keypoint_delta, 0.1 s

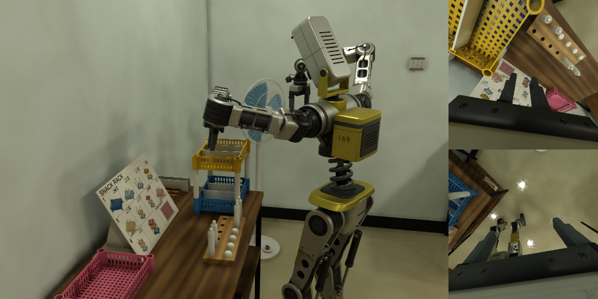R 358 479 2052, 0 100 0, 70 0 72, 110. L -56 533 1641, -18 98 -5, 26 0 -97, 27. Base. Camera 867, 0 32 95, 100 1 0

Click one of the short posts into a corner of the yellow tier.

R501500501499500500499500500 L501500501499500500499500500 B500500522
